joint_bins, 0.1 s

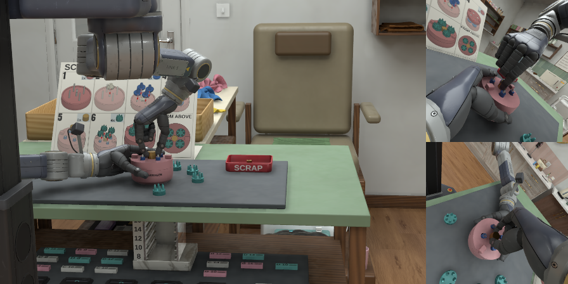R joints -21 83 96 52 -65 -111 -140, 536 -154 88, -2 0 -100, -37 93 1, 4, tips 15 33 124, 16 61 125, 7 44 70, -10 40 62, -21 40 56. L joints 4 27 -44 59 118 -28 -31, 535 -153 54, -11 -96 -25, -97 16 -20, 96, tips 16 10 123, 23 -106 124, 4 -102 126, -12 -101 123, -28 -97 106. Torso joints 618. Base. Camera -1136 -505 485, 97 12 -22, 12 -99 -1

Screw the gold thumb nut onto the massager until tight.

120 130 133 150 136 140 146 0 128 129 128 128 128 128 128 128 128 128 128 127 128 128 128 127 128 129 127 129 128 126 224 128 128 128 128 128 128 128 128 128 128 128 128 128 128 128 129 128 128 128
